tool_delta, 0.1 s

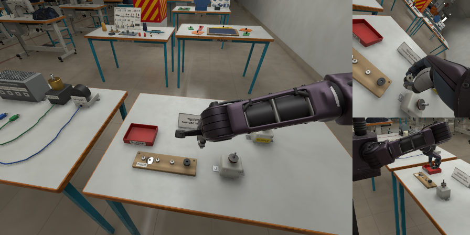R 80 396 323, 0 100 0, 9 0 100, 13, tips 13 26 104, 20 51 106, 5 51 105, -8 36 48, -18 35 43. Base. Camera 545, 0 67 74, 100 0 0

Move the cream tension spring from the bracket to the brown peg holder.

R557502514500501500487t501508498i499496499m500497499r500500500l500500500 B500500500
